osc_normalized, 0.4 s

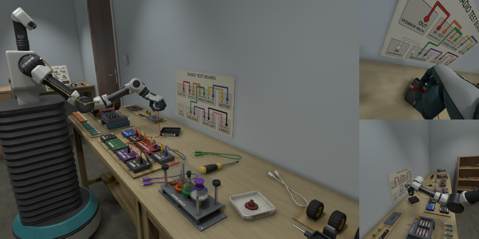R 634 -459 121, 15 -5 -99, 80 -58 15, 0, tips 18 35 106, 19 56 107, 7 45 63, -10 42 57, -22 41 51. Base. Camera -67 -1724 533, 53 79 -31, 82 -56 -3

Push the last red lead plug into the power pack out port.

[-0.191, -0.010, 0.044, -0.611, 0.143, 0.513, 1.00, 0.004, 0.000, -0.003, 0.000, 0.000, 0.000, 0.000, 0.003, -0.006, -0.002, 0.007, -0.006, 0.000, 0.000, 0.000, 0.000, 0.000, 0.000]
